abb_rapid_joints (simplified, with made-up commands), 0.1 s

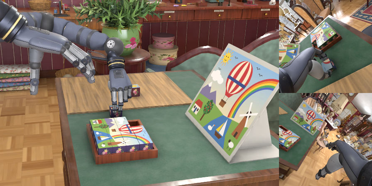R joints 77 60 -39 134 74 -92 47, 444 -195 313, 20 6 -98, 93 32 21, 96, tips 15 -12 123, 21 106 124, 4 106 125, -13 107 122, -28 104 102. L joints 65 75 -78 97 115 -58 -61, 478 340 40, 0 0 -100, -33 94 0, 39, tips 15 -18 124, 24 -73 126, 6 -72 125, -10 -40 66, -22 -39 60. Torso joints 596. Camera 670 -951 578, -8 93 -35, 100 9 2
T_ROB_R: MoveAbsJ [76.7,59.9,-39.0,134.3,74.4,-91.7,46.9], v10, fine, tool0;
T_ROB_R: g_MoveTo 96.0;
T_ROB_R: Set_thumb [15.0,-12.1,123.1];
T_ROB_R: Set_index [21.1,105.7,124.2];
T_ROB_R: Set_middle [4.0,106.3,125.3];
T_ROB_R: Set_ring [-12.5,106.7,121.6];
T_ROB_R: Set_little [-28.2,104.4,102.2];
T_ROB_L: MoveAbsJ [65.3,74.7,-77.7,96.5,114.9,-57.6,-61.5], v10, fine, tool0;
T_ROB_L: g_MoveTo 39.3;
T_ROB_L: Set_thumb [14.9,-18.2,124.5];
T_ROB_L: Set_index [24.1,-72.5,125.8];
T_ROB_L: Set_middle [6.2,-72.5,125.3];
T_ROB_L: Set_ring [-10.0,-39.9,65.7];
T_ROB_L: Set_little [-21.6,-39.3,59.8];
Set_torso [595.6];

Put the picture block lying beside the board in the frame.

T_ROB_L: MoveAbsJ [65.2,74.7,-77.6,96.5,114.9,-57.5,-61.5], v10, fine, tool0;
T_ROB_L: g_MoveTo 22.3;
T_ROB_L: Set_thumb [14.9,-22.2,124.5];
T_ROB_L: Set_index [24.1,-66.6,125.8];
T_ROB_L: Set_middle [6.2,-67.5,125.3];
T_ROB_L: Set_ring [-10.0,-40.0,65.9];
T_ROB_L: Set_little [-21.2,-39.3,59.3];
